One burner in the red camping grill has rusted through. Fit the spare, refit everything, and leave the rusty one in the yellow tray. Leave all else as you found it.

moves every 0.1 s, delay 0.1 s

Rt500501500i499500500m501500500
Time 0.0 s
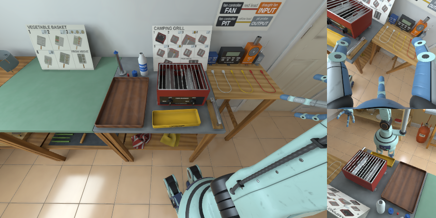C554 R623578320475551583597519517142t500418647i571541647m429541647e561507265 E479554

R495501504498499501500t500512500i490494500m510494500
R488502511494496503500
R479504517490494504500t500511499i491495499m509495499
R472507521487493505500t500507499i491495499m509495499
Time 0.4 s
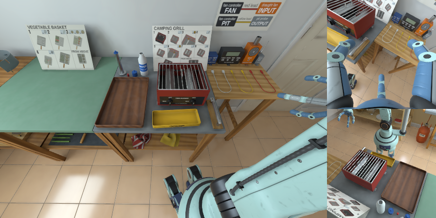C554 R618580324469556577595525520124t500430647i561535647m439535647e559507266 E479554

R464511525483491505500t500506500i490495500m510495500
R456514528480489504500t500505500i490494500m510494500
R451515529479489501500t500505500i489494500m511494500
R450513526479490499500t500507500i490494500m510494500
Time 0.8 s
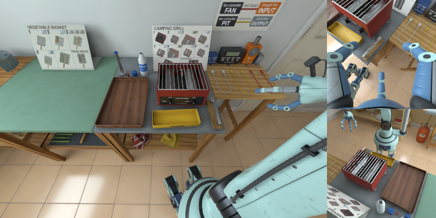C554 R599586336456573553590536525102t500437647i549529647m451529647e553507268 E479554

R450511524480490496500t500508500i490494500m510494500
R449510523482491493500t500509500i490494500m510494500
R448509522485492491500t500509500i490494500m510494500
R448506521488492489500t500509500i490494500m510494500
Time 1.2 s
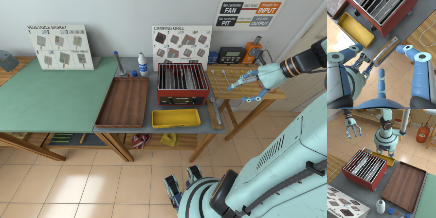C554 R577591346458588525590535527077t500447647i538522647m462522647e549507268 E479554

R446503520492492488500t500508500i490494500m510494500
R445501520495493488500t500512500i490494500m510494500
R443499519498494488500t500512500i490494500m510494500
R444496518502495489500t500512500i496497500m504497500
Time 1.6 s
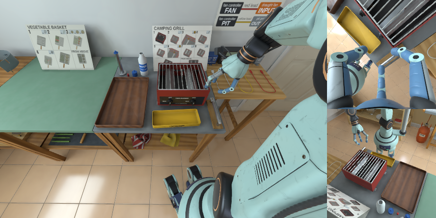C554 R553592354474596512592521534051t500460647i526515647m474515647e545507266 E479554

R444494515505495492500t500512500i496498500m504498500
R444492512507495494500t500501499i498499499m502499499
R448492509507496495500t500510497i484491494m516491494
R453493507507497497500t500505500i499500500m501499500
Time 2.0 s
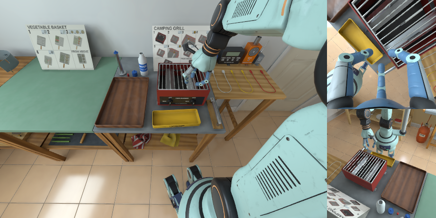C554 R529589360485597518591507542037t500469646i521512646m479512646e544507264 E479554

R463495505507497499500t500503501
R474498502505498500500t500501502i507504503m493504503
R485500500503499501500
R494501500
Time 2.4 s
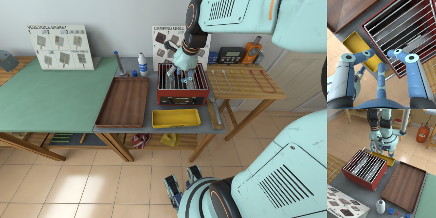C554 R517588362486596525590502545035t500474647i522513647m478512647e544506263 E479554

hold
hold
hold
B501502497
B505506490
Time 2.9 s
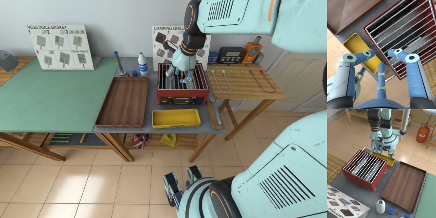C554 R516588362485596525589502545035t500474647i522513647m478513647e544506263 E479554

B509512480
B514517469
B518523460
B522527453
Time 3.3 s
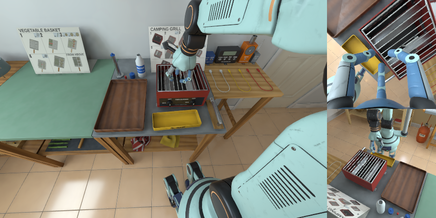C554 R516588362485596525589503545035t500474647i522513647m478513647e543507264 E479553

B525530447
R499500501 B528532442
B528533440
B529534438
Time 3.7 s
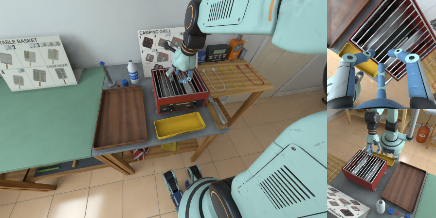C554 R516588362485596525589503545035t500474647i522513647m478513647e542506264 E479554

B528534439
B527532443
B525529447
B522526453
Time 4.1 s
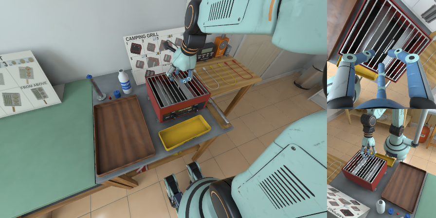C554 R517588362485596525589502545035t500474647i522513647m478513647e543506264 E479554

B518522460
B514517470
B509512479
B504506489
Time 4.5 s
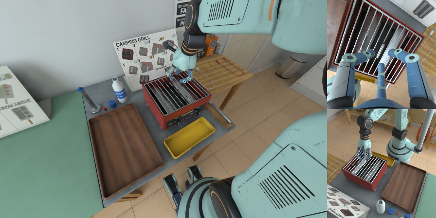C554 R517588362485596525589502545035t500474647i522513647m478513647e544506263 E479554

hold
hold
hold
hold
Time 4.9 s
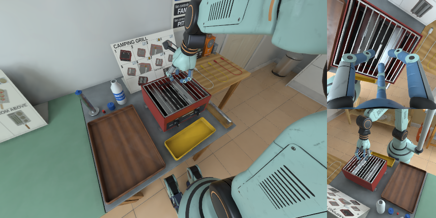C554 R516588362485596525589502545035t500474647i522513647m478513647e544507263 E479554

hold
hold
hold
E510502
E534507
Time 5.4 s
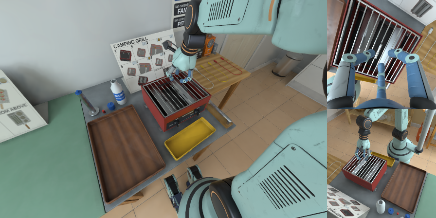C554 R517588362485596525589502545035t500474647i522513647m478513647e544507263 E479554

E562512
E577515
E571513
hold
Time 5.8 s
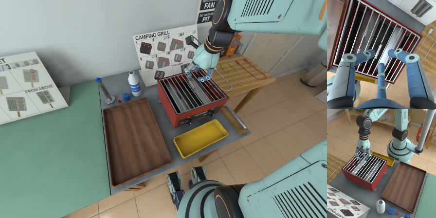C556 R548587355491596528598502522035t500474647i522513647m478513647e551506252 E493556

hold
hold
hold
hold
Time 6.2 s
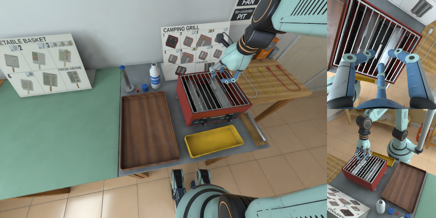C557 R561587349495596529599502510035t500474647i522513647m478513647e552505247 E500557

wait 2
R500516499500500499500
R501531498500500498500
R501532499
R500525500500501499500
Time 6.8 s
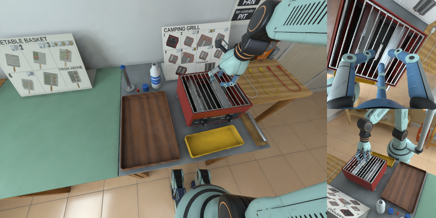C557 R562595348496596529599501510035t500474647i522513647m478513647e553506249 E500557

R499520502
R499515503
R500509502
hold
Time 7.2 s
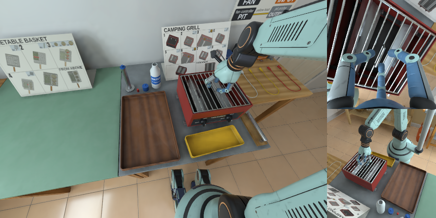C557 R561603349497596529600500509035t500474647i522513647m478513647e553507252 E500557

hold
Rt500506500i495497500m505497500
hold
Rt500506500
Rt500506500i495497500m505497500
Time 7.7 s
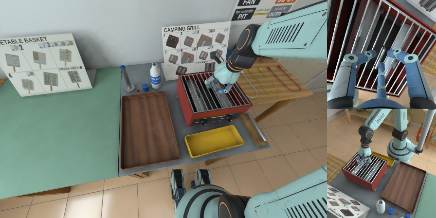C557 R561603349497596529600500509026t500479647i519511647m481511647e553507252 E500557

Rt500506500i495497500m505497500
Rt500506500i495497500m505497500
Rt500506500i495497500m505497500
Rt500506500i495497500m505497500
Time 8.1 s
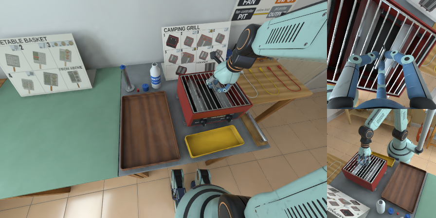C557 R561603349497596529600500509014t500486647i514508647m486508647e553507252 E500557

Rt500506500i495497500m505497500
Rt500502499i495497499m506497499
Rt500500499i494497499m506497499
Ri495497499m505497499
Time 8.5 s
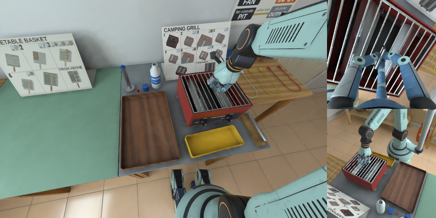C557 R561603349497596529600500509003t500490647i508505647m492504647e553507252 E500557

Rt500508497i493496496m506496496
Rt500512495i489494492m511494492
Rt500510496i491495494m508496494
Rt500510496i491495494m509495494
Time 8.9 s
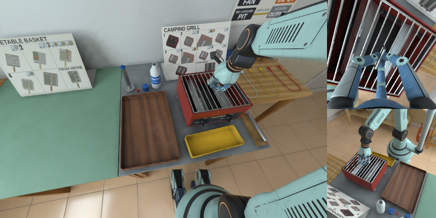C557 R561603349497596529600500509000t500492646i506504646m494503646e553507252 E500557

Rt500511495i489493493m511494493
Rt500512493i487492491m513493491
Rm514492491
Rt500512493i486491490
Rt500512493m514492490
Rt500513493m515492490
R501498499i485491490m515491490
hold
Rt500514492i484490489m517491489
Rt500515491i483490487m518490487
Rt500516490i482489486m519490486
R500493500
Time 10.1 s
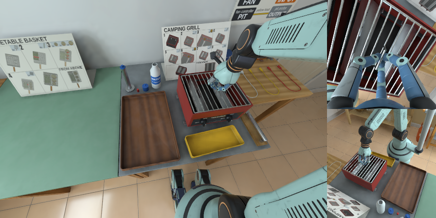C557 R561603349497596529600500509000t500493646i505503646m494503646e553507252 E500557

R500482500t500516491
R497476499
R492474497
R479479494i482489487
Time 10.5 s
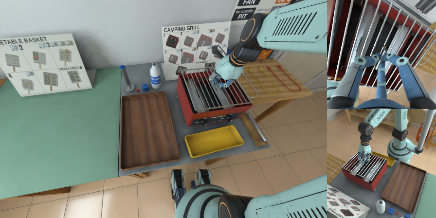C557 R560595349497596529600500509000t500494646i505503645m495503646e553506248 E500557

R463487491
R452494489
R447498487
R445499486
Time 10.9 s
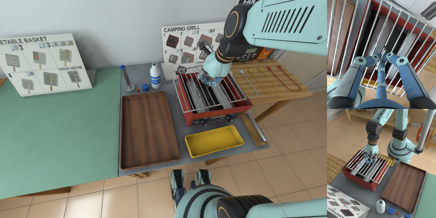C557 R541592344498596529600500509000t500494646i505503646m495503646e553505243 E500557

R444499487
R444499487
R444499487500499501500
R444499487
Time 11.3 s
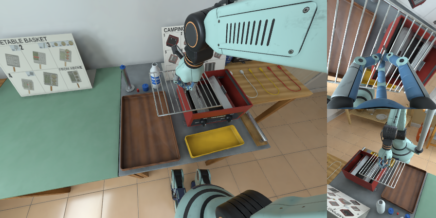C557 R516591339498596529600499510000t500494646i505503646m495503646e553505245 E500557

R443499487
R443500487
R443501487
R450511488
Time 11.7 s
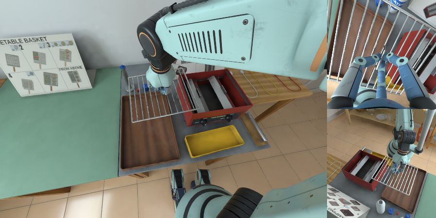C557 R491592333497596529599500510000t500494646i505503646m495503646e548507252 E500557

R461527491
R475534495
R489530498
R499519499
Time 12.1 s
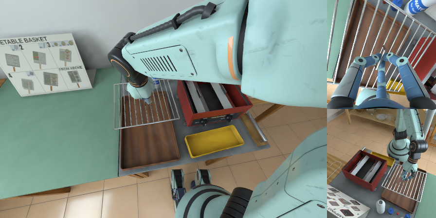C557 R479605331497596529599500510000t500494646i505503646m495503646e540509258 E500557

hold
R501501499
hold
hold
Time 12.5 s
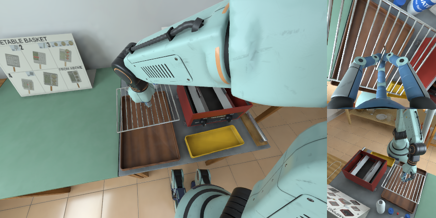C557 R479607330497596529599500510000t500494646i505503646m495503646e540509259 E500557

hold
hold
hold
R500499500
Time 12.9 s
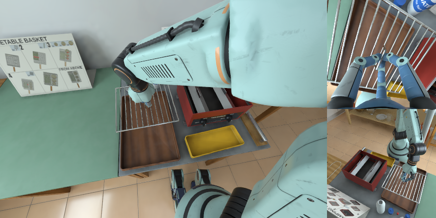C557 R479607330497596529599501510000t500494646i505503646m495503646e540509259 E500557

hold
hold
hold
R497512505500501499500
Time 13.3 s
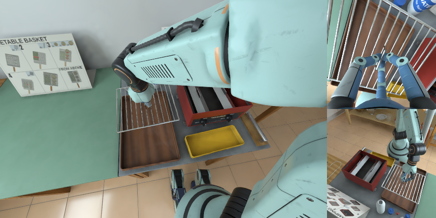C557 R479607331497596529599500510000t500494646i505503646m495503646e540509259 E500557

R495527510499502499500
R493536513498502499500
R493535513498502499500
R495529510
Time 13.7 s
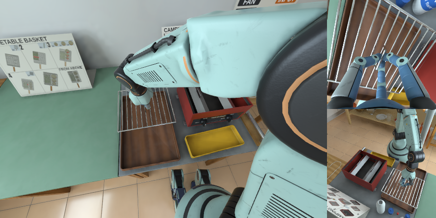C557 R477621336499596526600499507000t500494646i505503646m495503646e531515268 E500557

R497520506499501500500
R499513502
R500510501
R500509500
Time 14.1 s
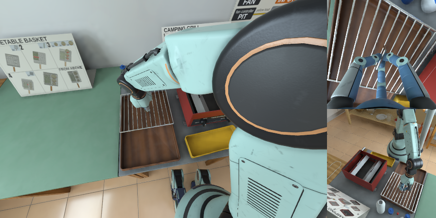C557 R476629337500597525600499507000t500494646i505503646m495503646e528518272 E500557

R500510500t500515491m518489487
R500506500t500507495i490494492m511494492
Rt500493499i504502498m496502498
Rt500483501i515509501m486508501
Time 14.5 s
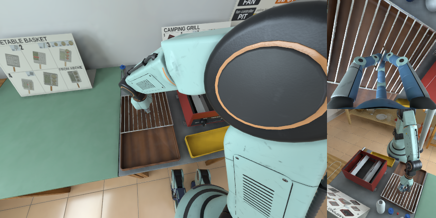C557 R476632337500597525600499507000t500492646i506503645m494503645e527519273 E500557

Rt500483501i515509502m485509502
Ri513507502
Rm494504501
Ri502501500
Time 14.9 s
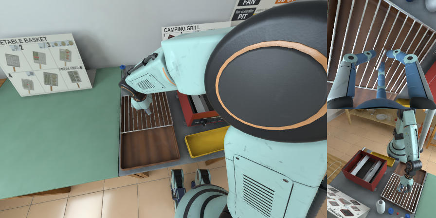C557 R476631337499597526600499507031t500476647i520512646m480512647e527519273 E500557

hold
hold
R502484496
R506468493t500501500m501499500
R519460493501498500500t500504498i495497498m506496497
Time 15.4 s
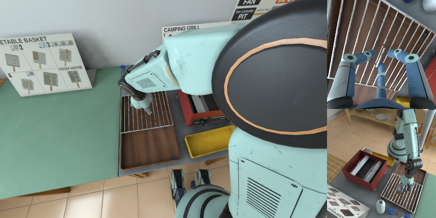C557 R477625336499597526600499506032t500476647i521512646m479512647e530516269 E500557

R533460496501496500500t500501500i500499500m501499500
R543460498501496500500t500505499i494496498m506496498
R546461500501496500500t500508497i490494495m510494495
R550464501501496500500t500499501i501501501m498501501
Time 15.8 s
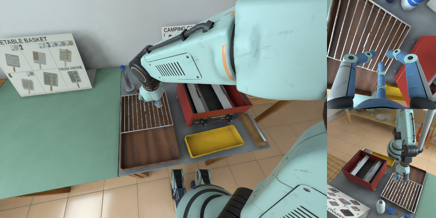C557 R493607335497596528599500513020t500481645i516509644m485508645e545508256 E500557

R553469502501497500500
R555475505501498500500
R558482506500498500500
R559490508
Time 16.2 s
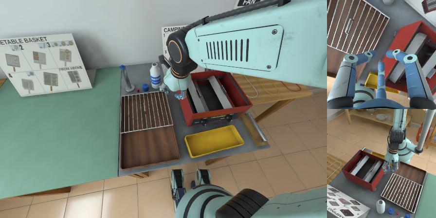C557 R518596337494595529599501517029t500477647i519511646m481511647e554505243 E500557

R560495509
R561499510
R561500510
R560500511
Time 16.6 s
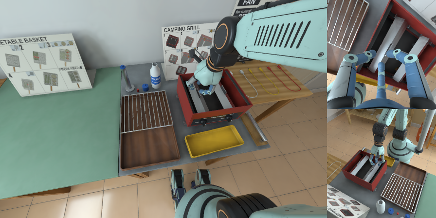C557 R544594341494595529599501517029t500477647i520511646m480511647e553504240 E500557

R560500511
R561500511
R557501510
R546500509
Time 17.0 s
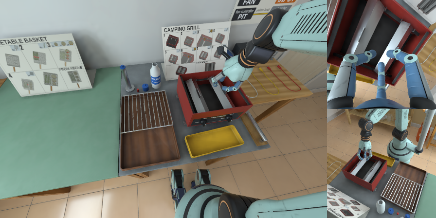C557 R570594345495596529599501517029t500477647i520511646m480511647e552505246 E500557

R532500506
R517501503
hold
hold
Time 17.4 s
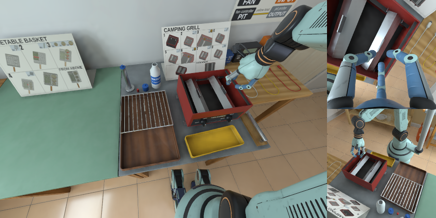C557 R579594346495596529599500517029t500477647i520511646m480511647e554506250 E500557

hold
hold
hold
R499512504
R499525507
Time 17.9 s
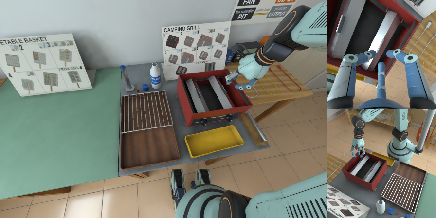C557 R579594346496596529599499517029t500477647i520511646m480511647e554506251 E500557

R499531509
R500528508
R500522506
R499516504
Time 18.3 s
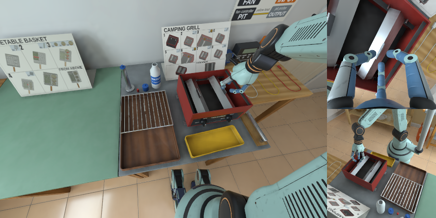C557 R578607350496596529599500516029t500477647i520511646m480511647e556508258 E500557

R499512503
R500510503
R500506502
hold
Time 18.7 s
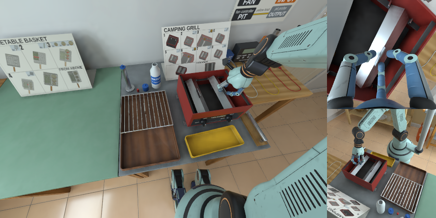C557 R578612351496596529599500517029t500477647i520511646m481511647e557509261 E500557

Rt500507500i495497500m505497500
Rt500513500i490494500m510494500
Ri490494500m510494500
Rt500504498i495497498m505496498
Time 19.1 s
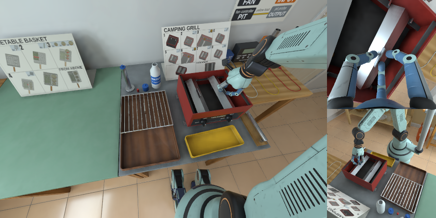C557 R578612351496596529599499517016t500485647i514508647m486509647e557509261 E500557

Rt500505496i493496495m506495495
Rt500508494i491495493m508494493
hold
Rt500507497i494496497m506496497
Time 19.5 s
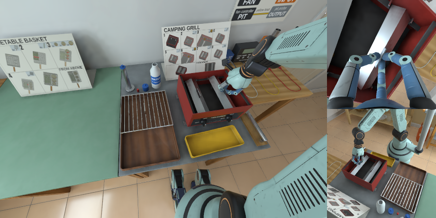C557 R578612351496596529599499517002t500489645i507504643m493504643e557509261 E500557

Rt500504499i499499500m501499500
hold
Ri499498499m502498499
R500499500t500505498i498498499m503498499
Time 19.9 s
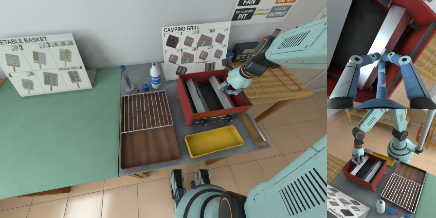C557 R578612351496596529599499517003t500489646i507504643m493505643e557509261 E500557

R500491500
R500481500
R500473500i497497499m504497498
R500468500
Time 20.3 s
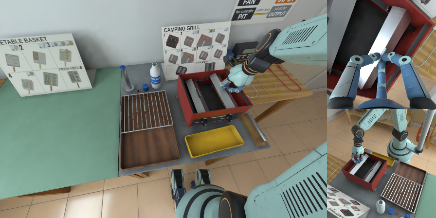C557 R578605351496596529599499517002t500489646i507505644m493505644e556508258 E500557

R500465500t500507497i496495498m505495497
R498466497499498500500t500508496i493496496m506495496
R486475488498491499500i493496495m507495496
R473486478498484499500t500509496i492496496
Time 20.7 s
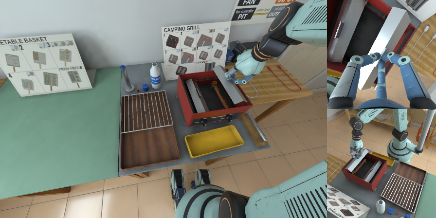C557 R576592349495596528598499522001t500489646i506504644m494504644e554506252 E500557

R462496469497479498500i493495496
R458502466496476498500
R456504464496474499500m508495496
R456504463497473499500
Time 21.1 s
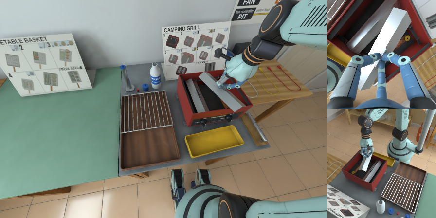C557 R558591335489597520584498554001t500490646i506504644m494504644e551504239 E500557

R456504464498473500500
R456505464497474501500
R456505464497474501500i492495495m507495495
R455504464498473502500
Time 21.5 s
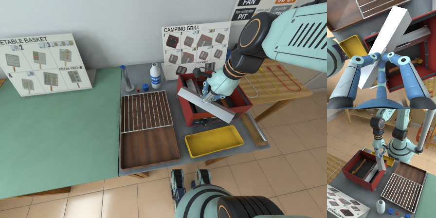C557 R538593319484598512557499582001t500490646i506504644m494504644e553504229 E500557

R455504464499473503500
R456504464499474503500
R455505464499474504500
R455505464499474504500
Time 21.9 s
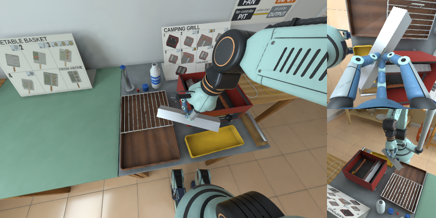C557 R518595303478597504521501598001t500490646i506504644m494504644e560504223 E500557

R455510465500475504500
R457517467500478505500
R461528471500484505500
R466537476500489503500
